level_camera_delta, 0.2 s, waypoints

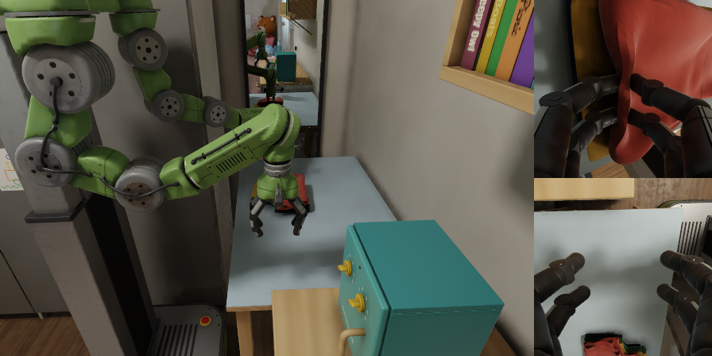R 14 467 612, -1 100 0, -100 -1 -3, 70, tips 18 -43 147, 18 43 147, -18 43 147, -18 -43 147. L 47 613 1133, 2 87 -50, 3 -50 -87, 2, tips 19 11 145, 18 -7 143, -18 -9 145, -18 8 144. Base. Camera 1444, -1 48 88, 100 2 0

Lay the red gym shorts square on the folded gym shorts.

R500500500500500500501t500500500i500500500m500500500r500500500 L500505505501501500498t499471481i500537472m500541469r500461471 B500500500
